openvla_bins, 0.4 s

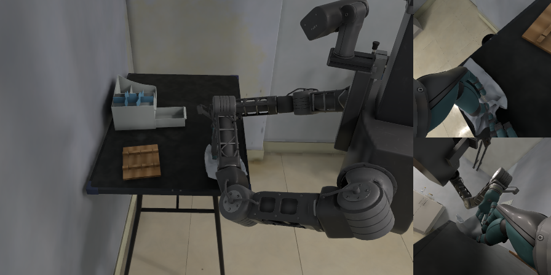R 61 40 1470, -3 97 -25, -11 -26 -96, 0, tips 15 41 125, 17 52 126, 7 45 63, -10 43 56. L 41 48 1400, 3 25 97, 7 -97 25, 21, tips 15 -29 124, 21 -64 125, 4 -65 125, -13 -64 122. Base. Camera 1737, 2 -79 -61

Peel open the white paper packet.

128 128 128 128 128 128 1 128 128 128 128 128 128 128 128 128 128 128 128 129 131 148 126 128 128 55 128 128 128 128 128 128 128 128 128 128 128 128 128 128 128
